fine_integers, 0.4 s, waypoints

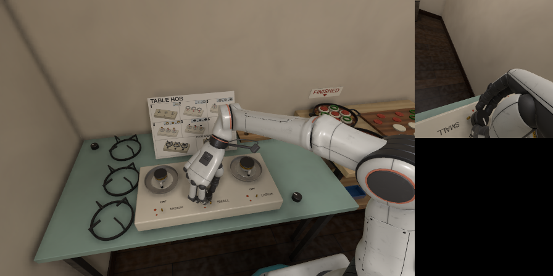R 427 337 122, 1 0 -100, -60 80 -1, 29, tips 22 39 176, 34 89 178, 9 90 178, -14 61 80, -31 59 72. Base. Camera 25 422 762, 73 -15 -67, -21 -98 0
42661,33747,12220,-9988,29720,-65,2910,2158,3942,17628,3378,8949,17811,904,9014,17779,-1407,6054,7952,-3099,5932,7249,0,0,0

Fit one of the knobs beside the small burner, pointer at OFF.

41200,32768,10997,-9916,29715,4,1491,2253,5012,17361,3266,8259,17615,816,8531,17524,-1428,6068,7932,-2992,5836,7316,-7,12,0
